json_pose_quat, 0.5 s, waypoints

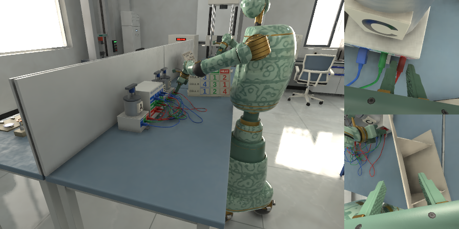R 310 -371 269, 37 55 -75, 24 -84 -50, 60. L 545 -85 65, 41 -1 -91, 2 -100 2, 19. Base. Camera 131 1314 499, 28 -87 -40, -95 -31 1
{"right": {"position": [0.310, -0.371, 0.269], "rotation": [0.280, -0.933, -0.062, -0.217], "gripper": 0.060}, "left": {"position": [0.545, -0.085, 0.065], "rotation": [0.006, 0.977, 0.010, 0.212], "gripper": 0.019}, "base": [0.000, 0.000, 0.000]}

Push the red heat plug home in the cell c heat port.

{"left": {"position": [0.551, -0.085, 0.053], "rotation": [0.006, 0.977, 0.010, 0.213]}}
